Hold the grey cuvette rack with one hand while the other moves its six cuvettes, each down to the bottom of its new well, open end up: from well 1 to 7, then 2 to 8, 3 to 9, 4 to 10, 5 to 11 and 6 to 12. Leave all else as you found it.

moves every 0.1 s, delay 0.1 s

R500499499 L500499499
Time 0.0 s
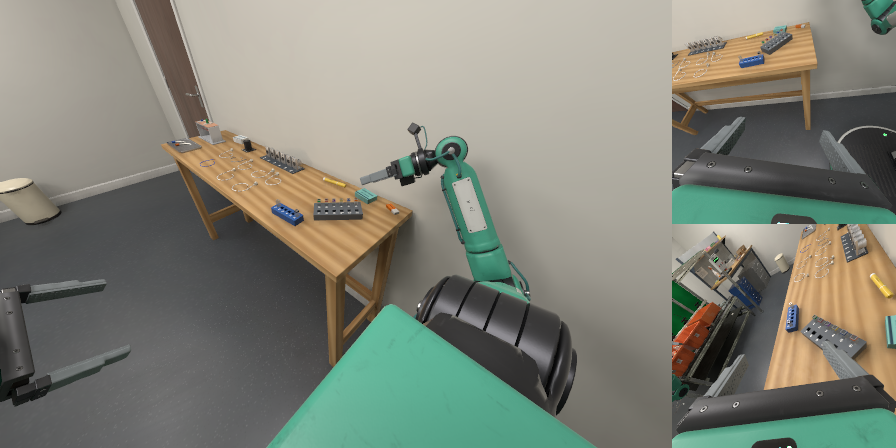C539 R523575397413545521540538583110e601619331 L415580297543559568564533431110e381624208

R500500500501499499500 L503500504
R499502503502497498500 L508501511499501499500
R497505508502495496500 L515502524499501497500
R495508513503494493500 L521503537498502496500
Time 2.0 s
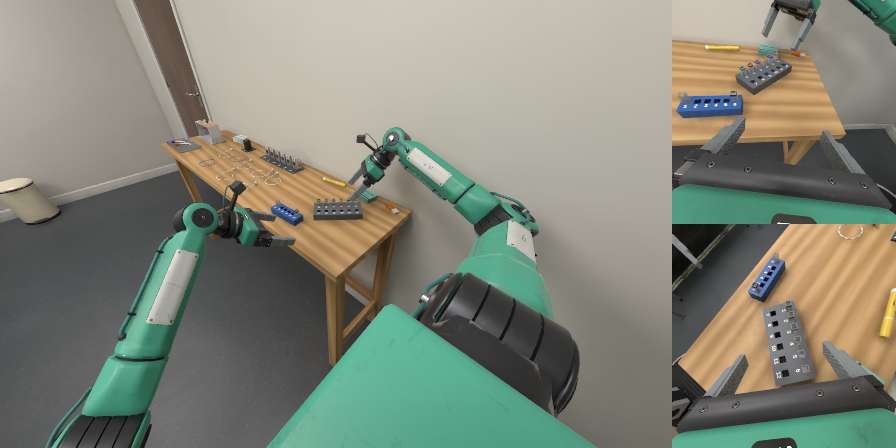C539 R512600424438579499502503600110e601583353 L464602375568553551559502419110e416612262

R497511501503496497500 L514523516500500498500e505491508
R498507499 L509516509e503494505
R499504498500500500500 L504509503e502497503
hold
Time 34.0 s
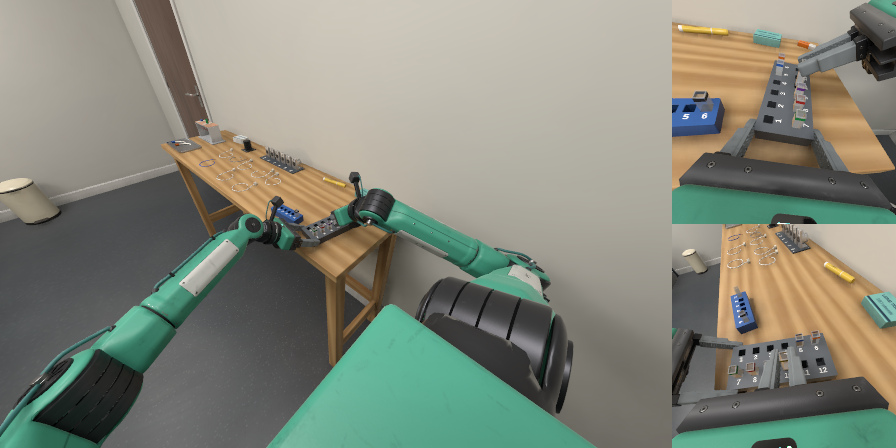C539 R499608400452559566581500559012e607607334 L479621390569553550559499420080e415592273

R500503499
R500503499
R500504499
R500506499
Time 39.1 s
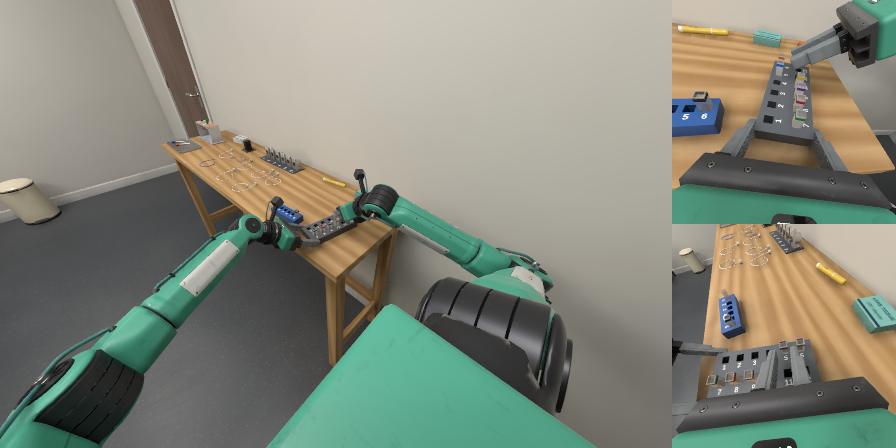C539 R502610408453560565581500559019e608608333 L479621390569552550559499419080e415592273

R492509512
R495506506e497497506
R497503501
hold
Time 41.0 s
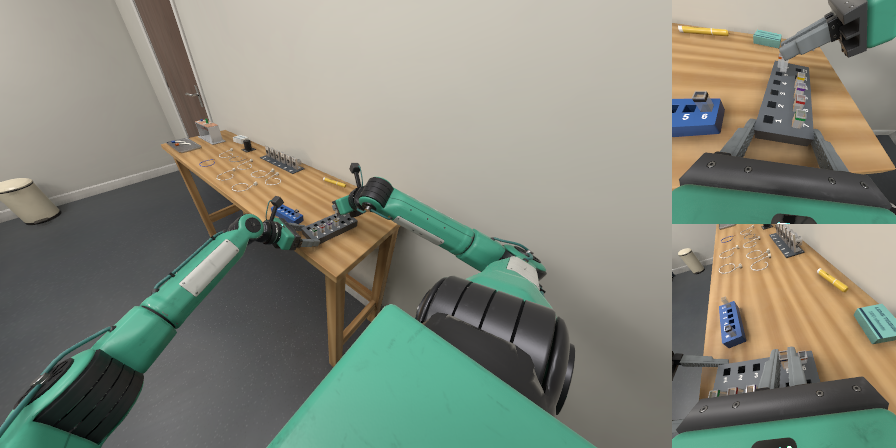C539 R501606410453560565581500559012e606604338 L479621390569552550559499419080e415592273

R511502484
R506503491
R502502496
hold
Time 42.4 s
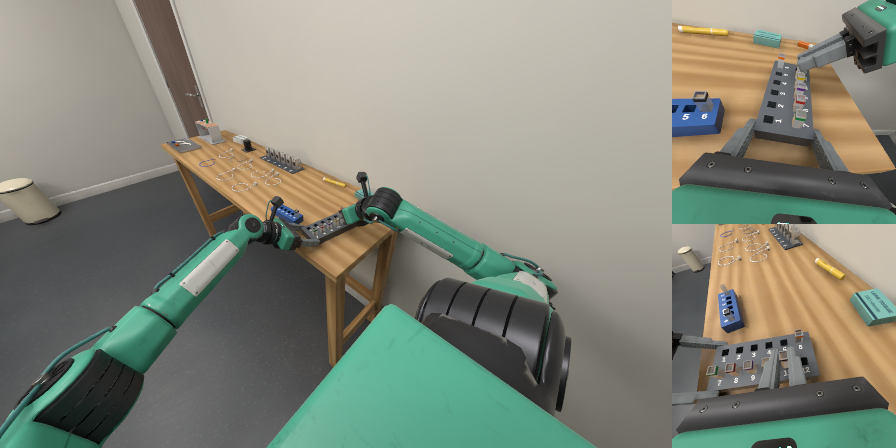C539 R505611405453560565581500559012e609609330 L479621390569552550559499419080e415592273

R500504499
R500504499
R500504498
R500504498
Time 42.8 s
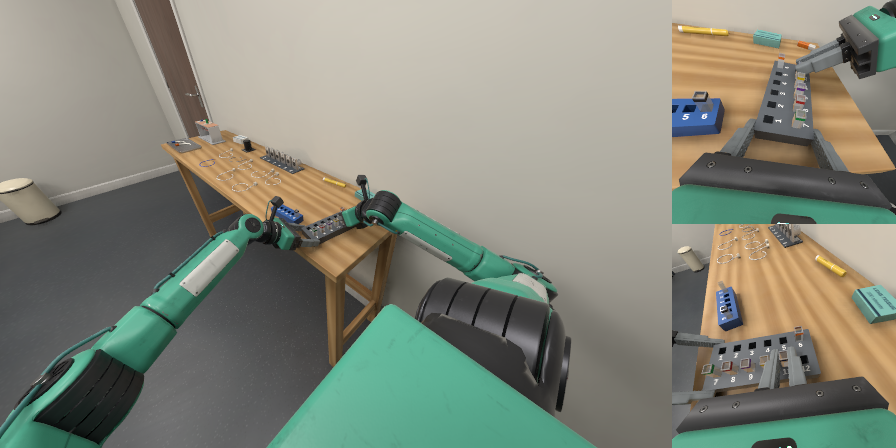C539 R505613405453560565581500559012e609610329 L479621390569552550559499419080e415592273

R500502499
hold
hold
hold
R500500499500500500510
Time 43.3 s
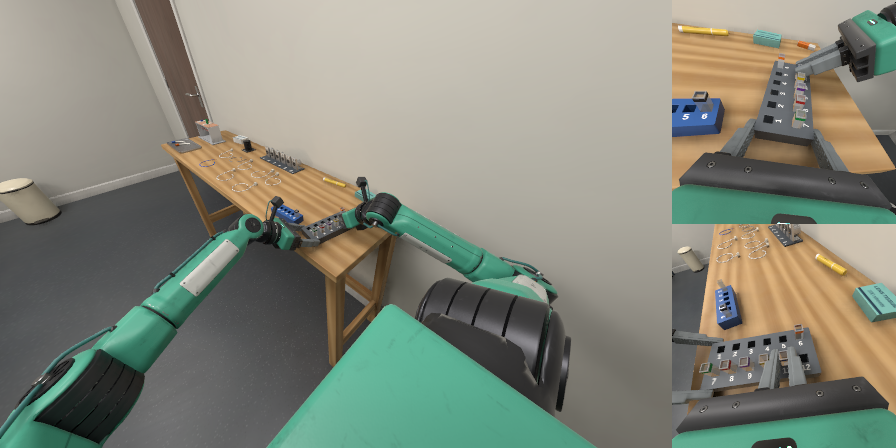C539 R505614405453560565581500559012e609611328 L479621390569552550559499419080e415592273

R500499499500500500507
R500497499
R500492499
R500487499
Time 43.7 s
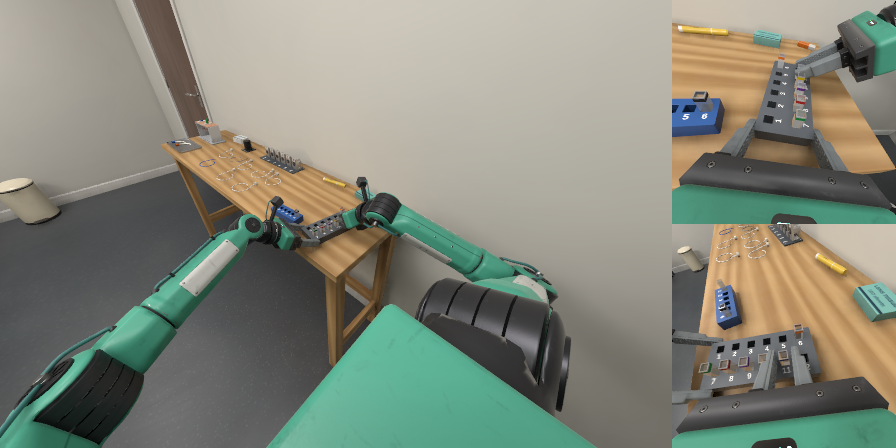C539 R505614405453560565581500559022e609611328 L479621390569552550559499419080e415592273

R500484499
R501484500
R506488504
R511493507
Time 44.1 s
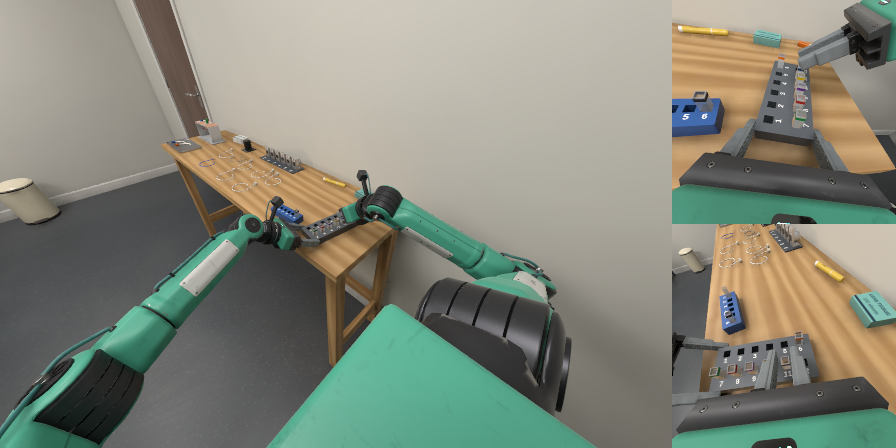C539 R505609405453560565581500559019e608609330 L479621390569552550559499419080e415592273

R512497508e505497496
R511500506
R507501504
R503501501
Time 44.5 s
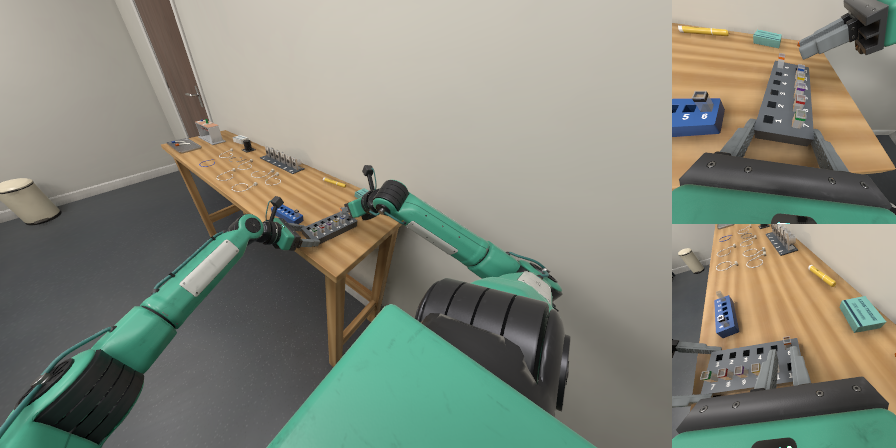C539 R509607408453560565581500559019e610608329 L479621390569552550559499419080e415592273

hold
R500500499
hold
hold
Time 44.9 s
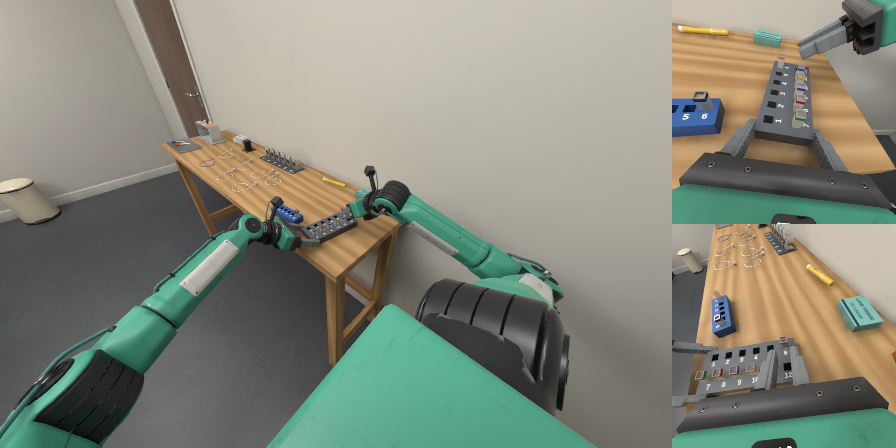C539 R510608409453560565581500559019e610609328 L479621390569552550559499419080e415592273

R496502505
R491506511
R489510514
R489511514
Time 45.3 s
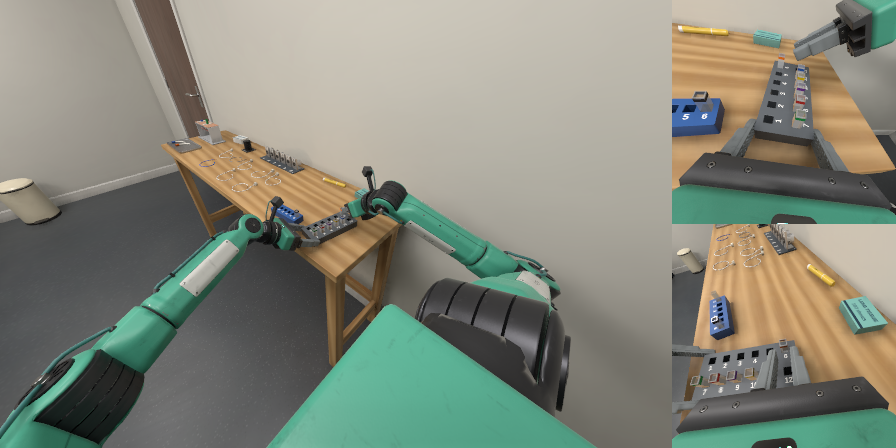C539 R508609411453560565581500559019e609608330 L479621390569552550559499419080e415592273

R491509511
R494506507
hold
R500500500
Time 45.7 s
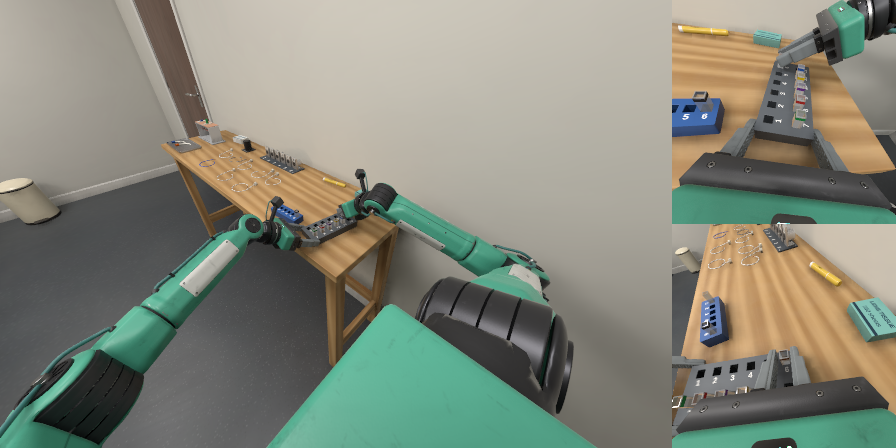C539 R504614417453560565581500559019e607607334 L479621390569552550559499419080e415592273

hold
R500499498500500500481
hold
hold
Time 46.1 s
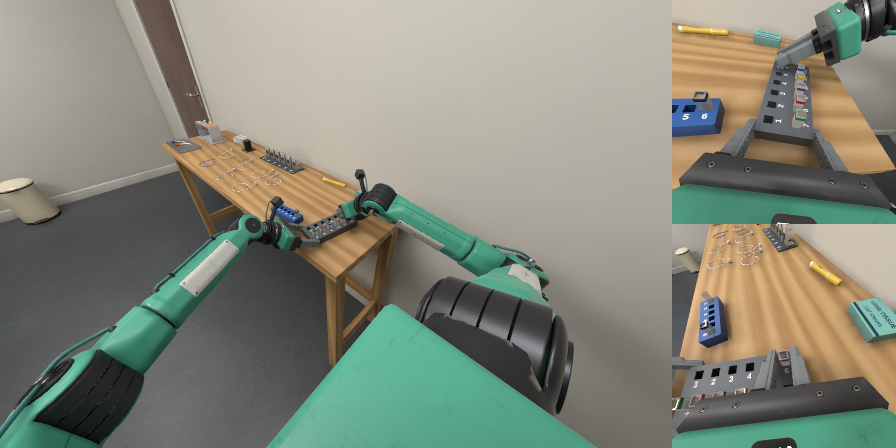C539 R504614417453560565581500559012e606607334 L479621390569552550559499419080e415592273

R500499499
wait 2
R500498499
R500492499
R500485499e501491506
R500482499e501489507
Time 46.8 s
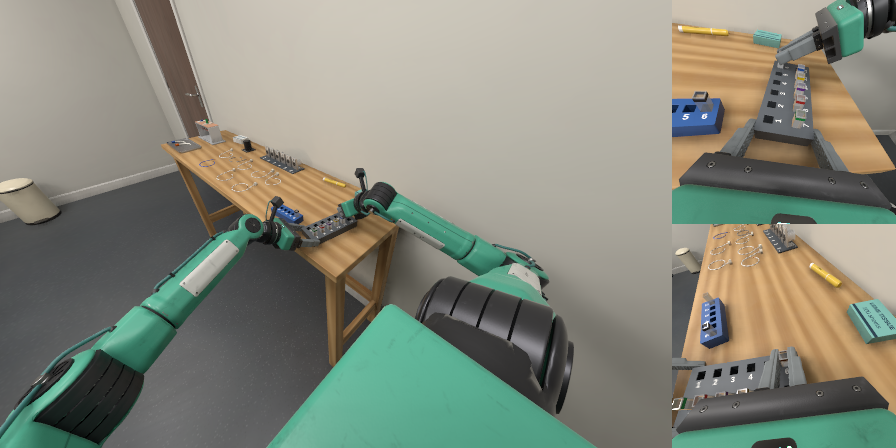C539 R504612417453560565581500559012e606607335 L479621390569552550559499419080e415592273

R501484497e501492505
R507489490
R513494482
R514498480
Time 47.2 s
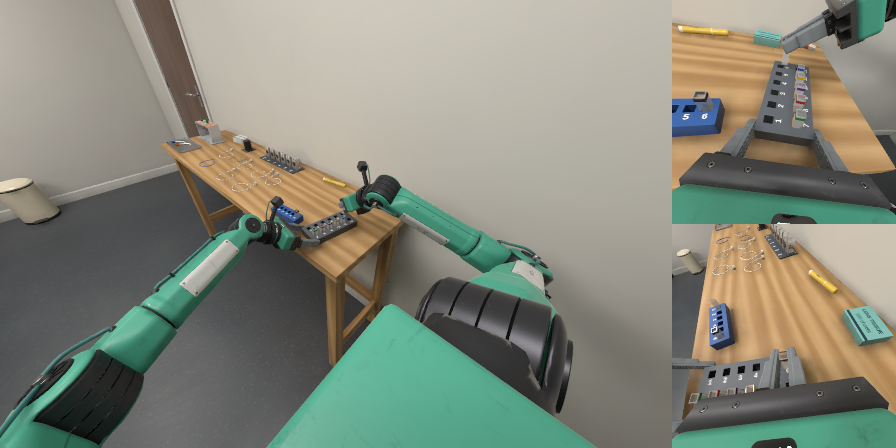C539 R506607415453560565581500559012e608604335 L479621390569552550559499420080e415592273

R510501484
R505503490
R502503496
hold
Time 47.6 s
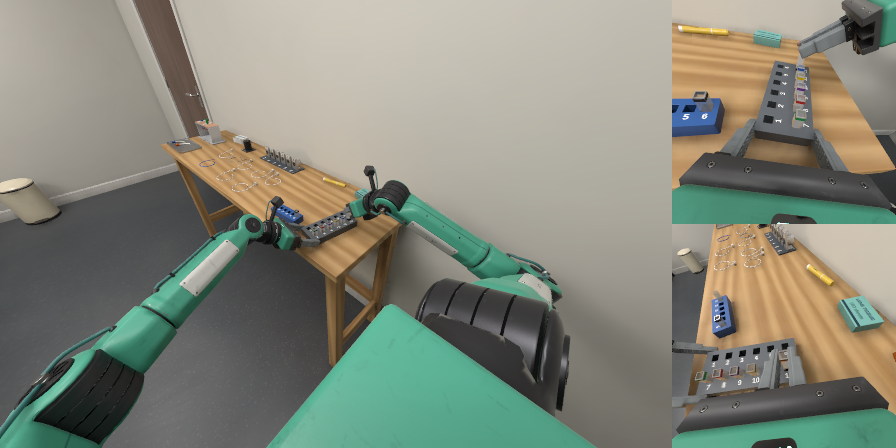C539 R510608409453560565581500559012e610609328 L479621390569552550559499419080e415592273

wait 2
R500500498
R500502498
R501503498
R501504499
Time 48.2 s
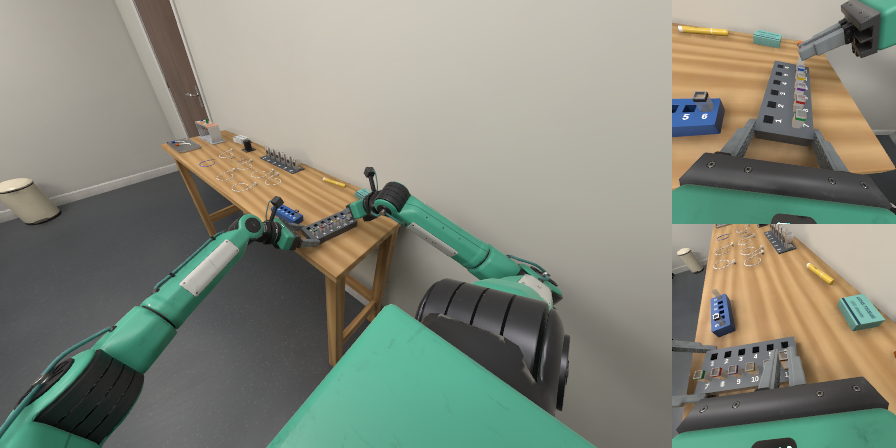C539 R510609409453560565581500559012e610610328 L479621390569552550559499419080e415592273

R500504499
R500504499
R500503499
R500504499
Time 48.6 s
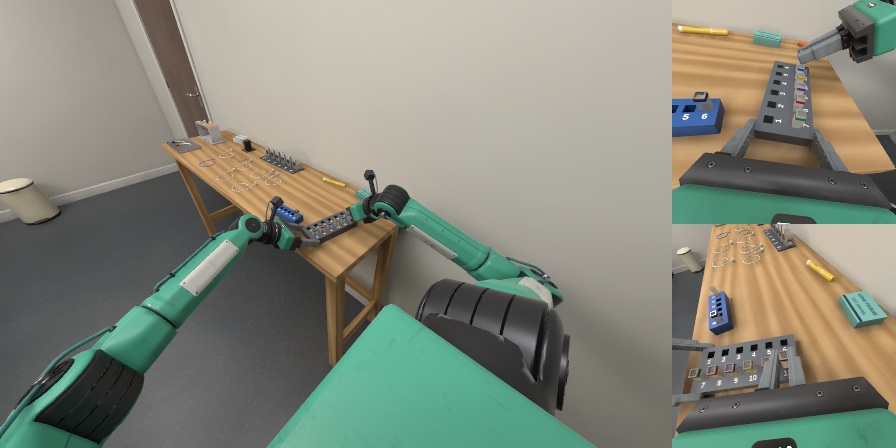C539 R510611409453560565581500559012e610611327 L479621390569552550559499419080e415592273

R500504499
R500504499
R500504499
R500504499
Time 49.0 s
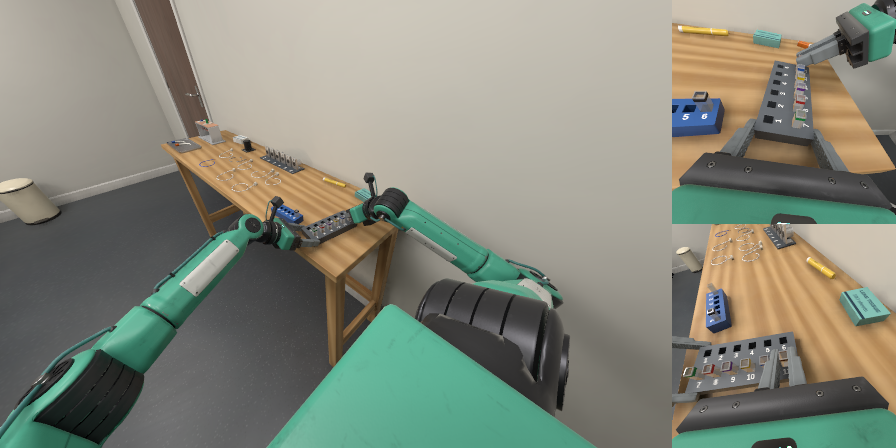C539 R510613409453560565581500559012e610612326 L479621390569552550559499419080e415592273

R500502499
hold
hold
hold
R500499499500500500510
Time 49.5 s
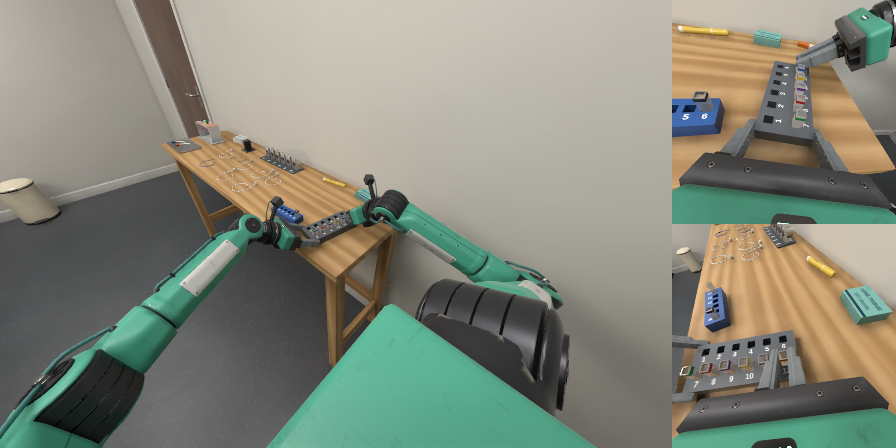C539 R510614409453559565581500559012e610612325 L479621390569552550559499419080e415592273

R500499499500500500507
hold
hold
R500497499 L500500499500500500530
